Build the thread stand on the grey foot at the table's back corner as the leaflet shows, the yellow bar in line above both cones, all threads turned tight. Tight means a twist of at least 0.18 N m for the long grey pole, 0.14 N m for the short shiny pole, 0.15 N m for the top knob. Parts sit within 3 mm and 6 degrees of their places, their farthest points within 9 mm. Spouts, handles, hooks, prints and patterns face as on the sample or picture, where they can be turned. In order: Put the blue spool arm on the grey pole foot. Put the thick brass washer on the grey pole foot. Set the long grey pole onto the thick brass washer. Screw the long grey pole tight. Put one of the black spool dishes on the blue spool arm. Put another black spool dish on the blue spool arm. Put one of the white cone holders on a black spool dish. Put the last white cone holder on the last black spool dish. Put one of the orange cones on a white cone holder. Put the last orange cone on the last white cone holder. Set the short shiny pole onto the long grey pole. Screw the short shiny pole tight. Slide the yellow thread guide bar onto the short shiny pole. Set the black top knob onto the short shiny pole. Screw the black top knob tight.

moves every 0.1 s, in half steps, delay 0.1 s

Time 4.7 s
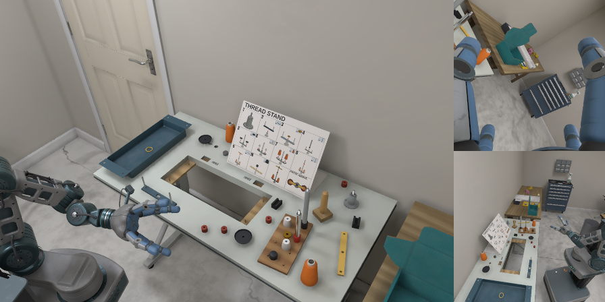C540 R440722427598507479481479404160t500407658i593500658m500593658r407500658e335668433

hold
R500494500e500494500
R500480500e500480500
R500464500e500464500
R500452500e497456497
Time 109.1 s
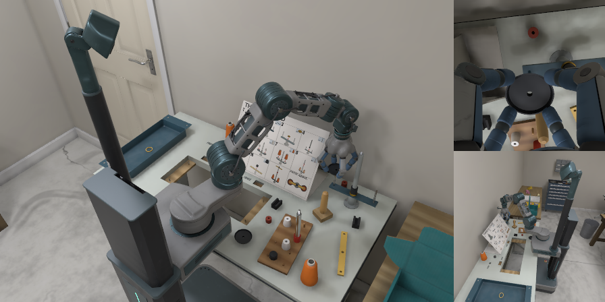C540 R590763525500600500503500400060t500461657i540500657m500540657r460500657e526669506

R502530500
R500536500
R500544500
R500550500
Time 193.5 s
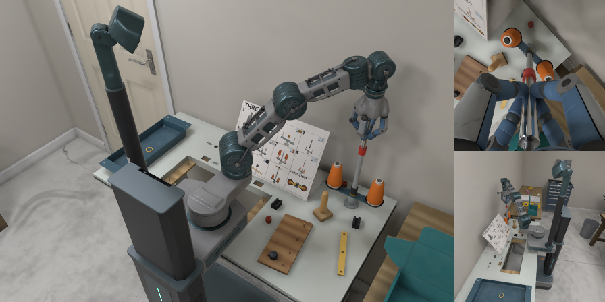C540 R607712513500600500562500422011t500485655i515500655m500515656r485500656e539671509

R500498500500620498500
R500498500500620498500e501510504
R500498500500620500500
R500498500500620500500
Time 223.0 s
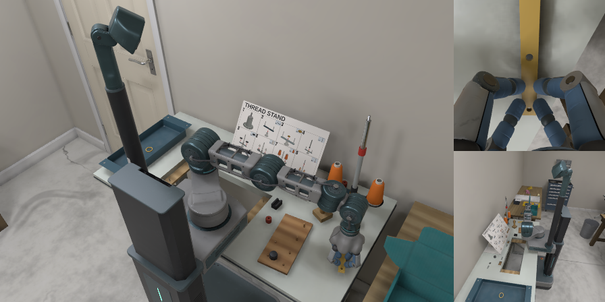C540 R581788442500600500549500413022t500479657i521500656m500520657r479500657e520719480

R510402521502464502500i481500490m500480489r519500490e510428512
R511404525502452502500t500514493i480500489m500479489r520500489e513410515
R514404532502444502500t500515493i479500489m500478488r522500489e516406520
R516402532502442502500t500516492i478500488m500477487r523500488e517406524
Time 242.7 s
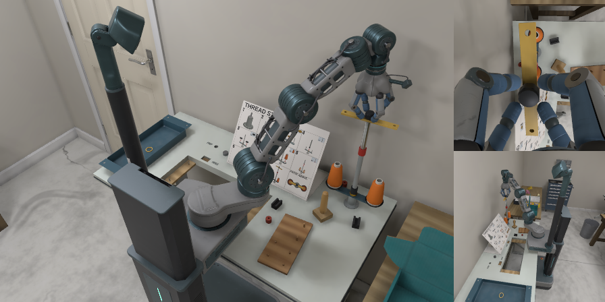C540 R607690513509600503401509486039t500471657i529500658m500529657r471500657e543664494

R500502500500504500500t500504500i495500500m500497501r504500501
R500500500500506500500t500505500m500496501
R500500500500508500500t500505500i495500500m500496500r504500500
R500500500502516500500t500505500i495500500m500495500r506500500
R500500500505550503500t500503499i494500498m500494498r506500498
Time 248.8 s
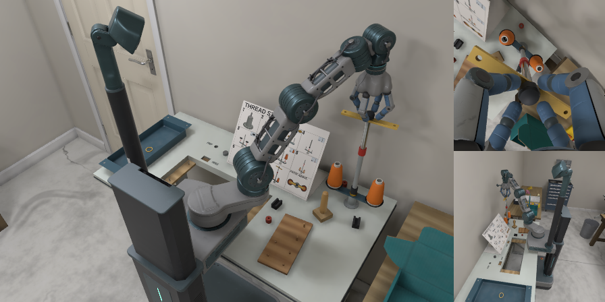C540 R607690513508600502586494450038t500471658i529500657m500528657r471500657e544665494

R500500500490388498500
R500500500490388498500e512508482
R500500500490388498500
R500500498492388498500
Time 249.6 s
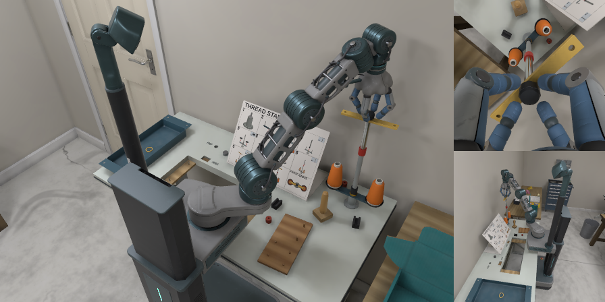C540 R607690513508600502543494590038t500471658i529500657m500528657r471500657e547667490

R498498502491388496500
R500500500491386496500e500500502
R502500498490388498500
R499500504490388498500e499500504
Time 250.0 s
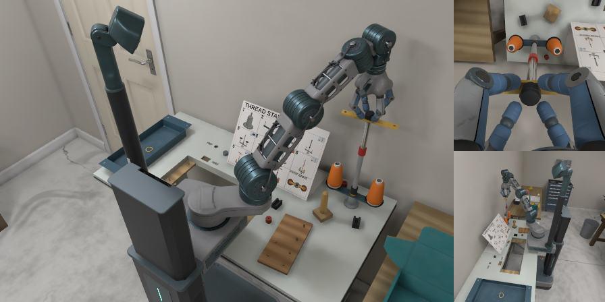C540 R607689512509600503463501593038t500471658i529500657m500528657r471500657e547667490

R500498500491388496500
R498498498491388496500e498496500
R500500500490390498500
R502500502490400498500
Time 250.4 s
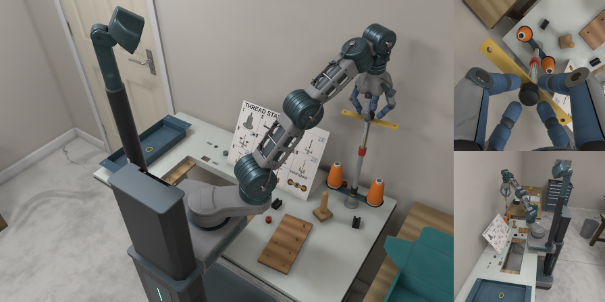C540 R606689512508600503407507536038t500471658i529500657m500528657r471500657e547667490

R500500500492418498500
R498498498496452499500
hold
hold
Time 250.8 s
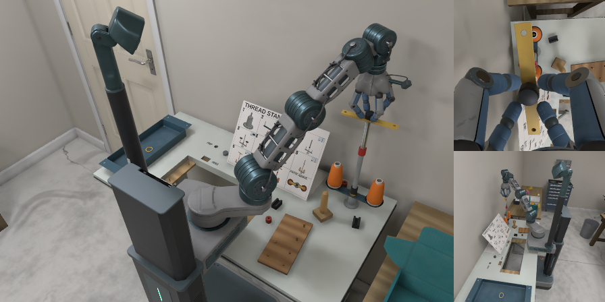C540 R607689512508600502401508488038t500471658i529500657m500528657r471500657e548668490

hold
hold
R500500500500502500500t500505500i495500500m500495500r504500500
R500500500500504500500
R500500500502508500500t500506500m500495500r504500500
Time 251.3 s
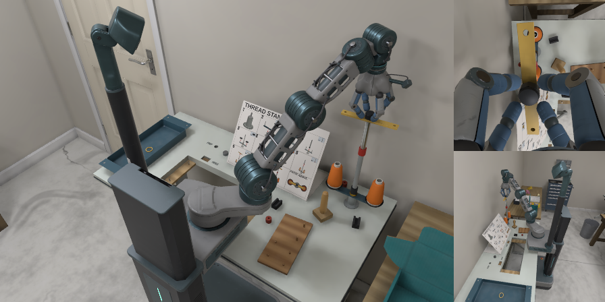C540 R607689513508600502401508489037t500472658i528500657m500528657r472500657e548668490

R500500500502518500500t500504500i495500500m500496500r504500500
R500500500504554501500t500503500m500497500r504500500
R500500500508594502500t500509495i486500494m500486493r514500494
R500500500510614502500t500516491i477500487m500476486r523500487
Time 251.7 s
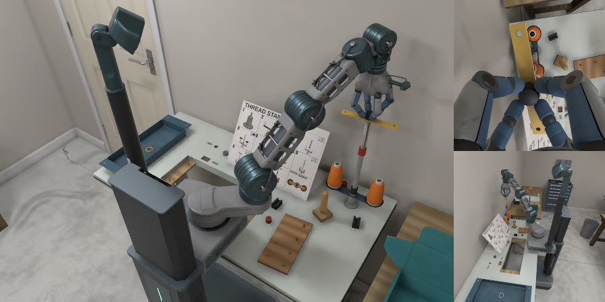C540 R607689513508600503402508517026t500478658i522500657m500523658r477500657e547667490

R500500500510618502500t500516491i477500486m500474485r524500486
R500498500510618502500i477500486m500474485r524500486
R500498500510618502500t500518490i473500482m500470481r527500483
R500498500510618502500t500519490i471500482m500469480r529500482
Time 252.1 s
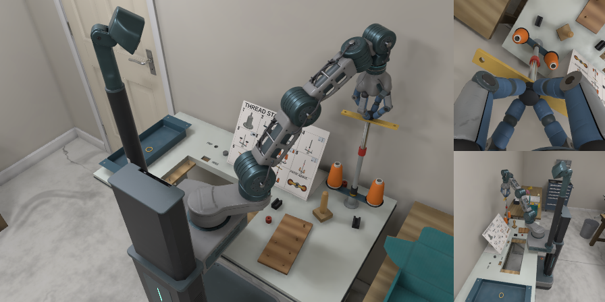C540 R607689513509600502449502586022t500480656i520500656m500521657r479500656e544665493

R500498500510618502500t500519489i471500481m500468479r529500481
R502498500512618502500t500520489i469500480m500466478r530500480
R502498500512618502500
R502498498510618502500t500521488i468500478m500465476r532500479
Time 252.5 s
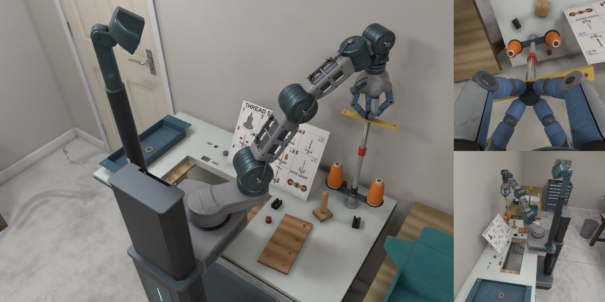C540 R607689513509600502532495595022t500480656i520500656m500521657r479500656e543665496

R502498498510618502500
R502498498512618502500i467500478
R502500498512618502500m500464475
R502500498510618502500
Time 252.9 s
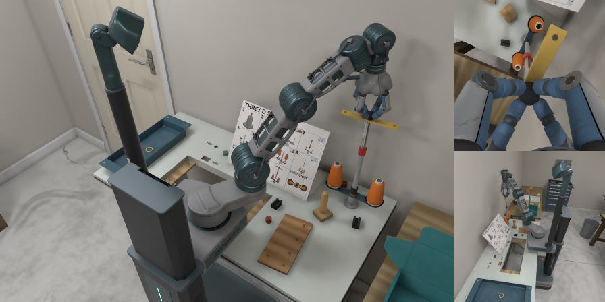C540 R606689513508600502593492537021t500480655i520500656m500521657r479500656e544667499

R502500498510618502500e499502506
R502500498510618500500
R502500498512618501500e497498497
R502500498512618502500e499500494
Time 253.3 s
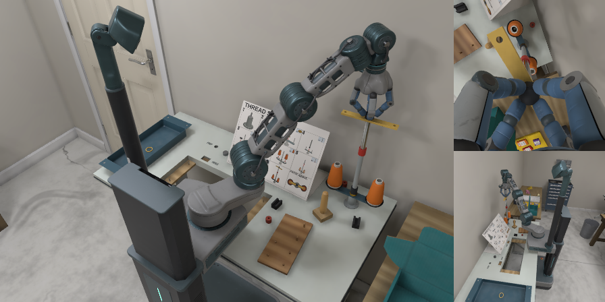C540 R606689513508600501588493453021t500480655i520500656m500521657r480500655e544667500

R503500497512618502500
R500500498510618502500e497498497
R500502498510618502500
R502502498510618502500e497496497
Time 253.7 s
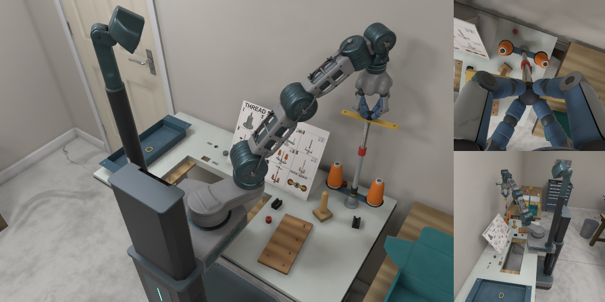C540 R607689513508600502522500402021t500480656i520500656m500520656r480500655e545668500

R500500498510618502500
R500500498510618502500e494496499
R500502498510616502500
R500502498510604502500i467501477m501465476
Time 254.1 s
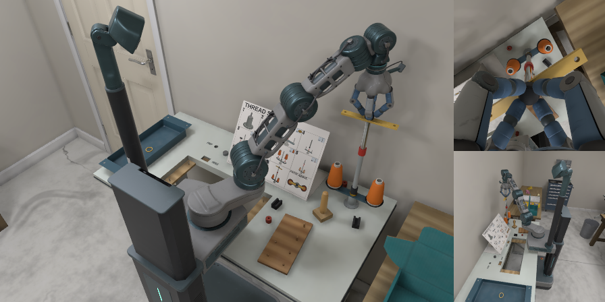C540 R607689513508600502440506420021t500480656i520500656m500520656r480500655e544667500

R500502498508586502500
R502500498504550501500
R500500500500518500500m501465475r532501478
hold
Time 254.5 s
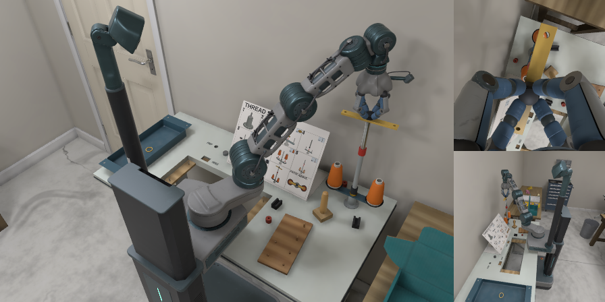C540 R607689513508600503409508459021t500480656i519500656m500520656r480500655e545668501

hold
hold
Rt500511495i482500490m501481490r518500491
R500502498500488498500t500499500i501500500m500499500r501500500
R502502498497448497500t500498500i502500500m500502500r498500500
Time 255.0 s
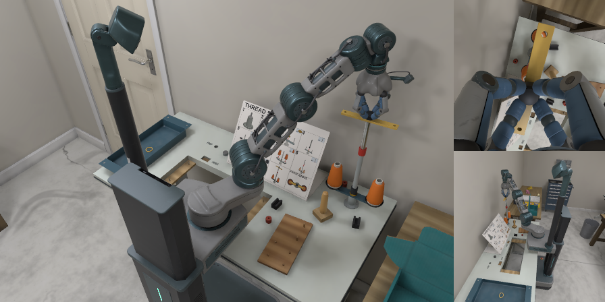C540 R607689513508600502409508459022t500480656i520500656m500521656r479500656e544667501

R500502498492406498500t500496500i504500500m500504500r496500500
R502502498490384498500
R500500500490380498500
R500498502490380498500r500500499
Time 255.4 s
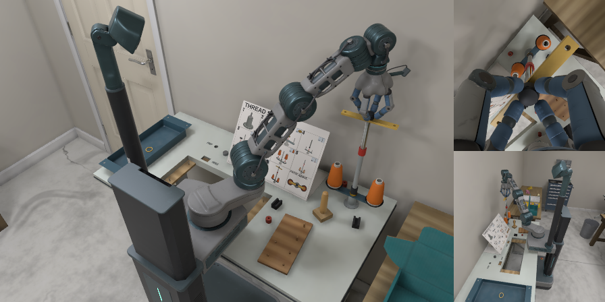C540 R607690512508600502445506417029t500476656i524500656m500524656r475500656e544666500

R500498500490380498500r501500500
R500500500491382496500t500499500i502500500m500502500r499500500
R500500500493382496500t500498501
R500500500490380498500
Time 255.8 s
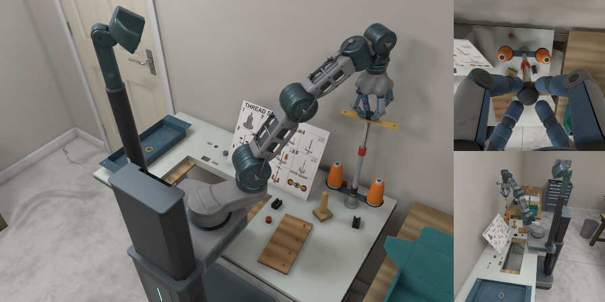C540 R607690513508600502539498408032t500475656i525500656m500526656r475500656e543665496

R502500498490380498500t500498501i502500501m500502501r498500501
R500500500490382498500t500498500i502500501m500502501r498500501
R498498500490382498500t500498500i502500501r498500501e508506481
R500500500490382498500i502500501r498500501
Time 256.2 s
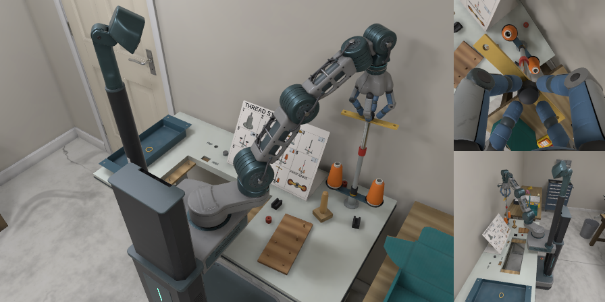C540 R607690512508600502592493461036t500473657i527500657m500527657r473500657e544665494

R500502498490382498500m500501500
R500500502490382498500
R498498502490382498500
R500500500490382498500
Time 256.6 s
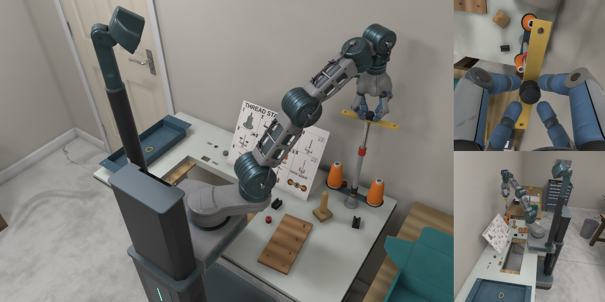C540 R607689513509600502584492554038t500471657i528500658m500529657r472500657e546666490

R500502498490380498500
R500500500490380498500e498500500
R500500500490382498500
R500500502491382496500
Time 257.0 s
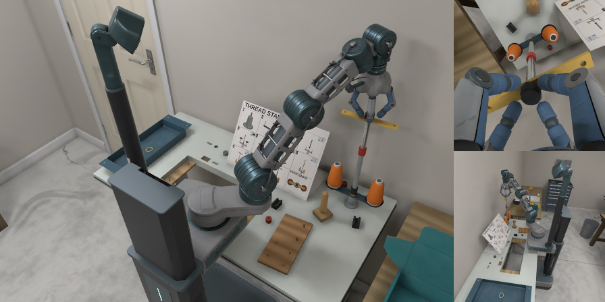C540 R607690512508600503512496599038t500471657i529500658m500529657r472500657e547667490

R500500500491382496500e498500500
R500498498491380496500
R499500504488380498500e499500504
R500500500488382498500
